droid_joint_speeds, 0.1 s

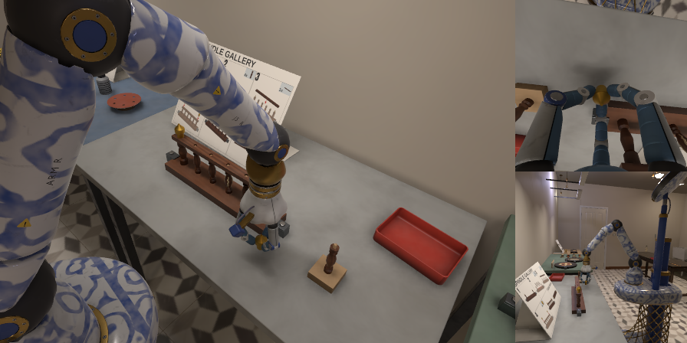R joints 13 24 6 117 -4 40 -77, 458 -56 55, 0 0 -100, 30 95 -1, 21, tips 0 -18 146, 17 9 146, -15 9 146. Torso joints 478. Base. Camera 128 -358 616, 55 54 -64, 72 -70 3

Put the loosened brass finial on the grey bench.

[-0.01, 0.05, -0.02, 0.00, -0.01, -0.05, 0.05, 0.96, 0.000, 0.000, 0.000, 0.000, 0.000, 0.000, 0.000, 0.000, 0.000, 0.000, 0.000, 0.000, 0.00]
